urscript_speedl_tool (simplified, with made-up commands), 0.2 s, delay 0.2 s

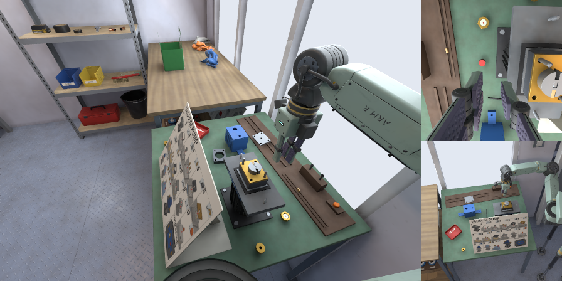R 204 361 339, -1 100 0, -96 -1 -27, 22. Base. Head 0 42. Camera 586, 0 67 74, 100 0 0

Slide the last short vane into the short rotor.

speedl(in_tool([0.027, -0.163, 0.183, 0.01, -0.02, -0.07]), a=5)
rq_move(208)
set_base([0.000, 0.000, 0.00])
set_head([0.00, 0.00])
